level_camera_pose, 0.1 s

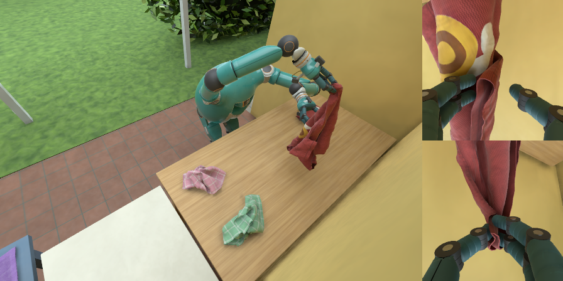R 464 432 629, 79 50 -36, 40 2 92, 0, tips 0 -4 146, 12 7 148, -12 4 147. L 519 658 679, 20 13 -97, 98 0 20, 42, tips 0 30 145, 12 -29 147, -12 -29 147. Base. Camera 1763, 2 76 65, 100 -2 0
R616608407579550464540502592000t500500500i500500500m500500500 L630664420520513403598500520042t500500500i500500500m500500500 B500500500

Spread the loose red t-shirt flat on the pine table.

Rt500533476i500471484m500475485
